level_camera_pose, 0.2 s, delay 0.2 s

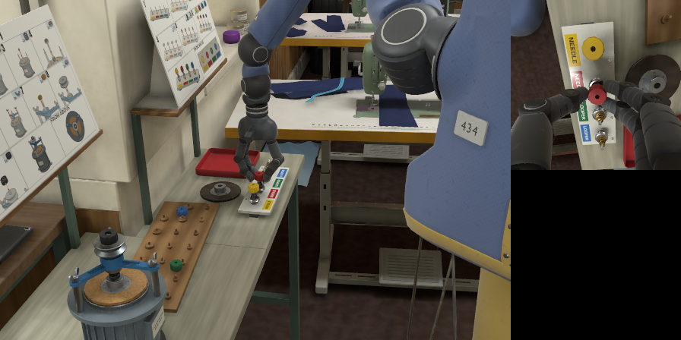R -22 856 1728, 0 100 0, -93 0 37, 20, tips 0 -22 177, 15 20 178, -15 20 178. Base. Camera 936, -2 44 90, 100 4 0
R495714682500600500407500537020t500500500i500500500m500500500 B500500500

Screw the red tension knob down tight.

R495714683500600501402500480032t500494500i500507500m500507500
